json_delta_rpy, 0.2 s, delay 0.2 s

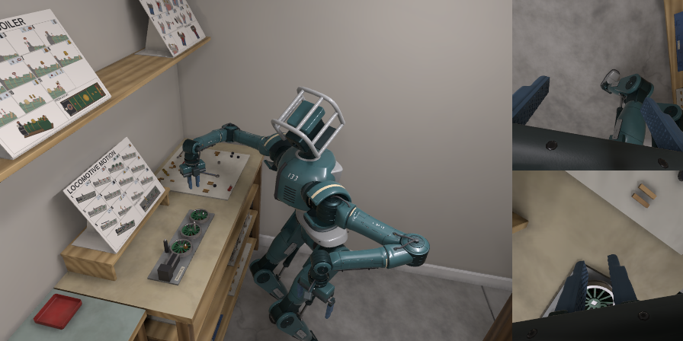R 442 -318 111, 1 0 -100, -98 -21 -1, 26. L 189 420 33, 0 0 -100, 42 -91 0, 110. Base. Camera 695 1104 1107, -31 -78 -54, -93 36 2

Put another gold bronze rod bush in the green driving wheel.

{"right": {"position": {"x": -18.6, "y": -52.0, "z": 0.2}, "rotation": {"roll": 0.1, "pitch": -0.1, "yaw": 0.3}}}
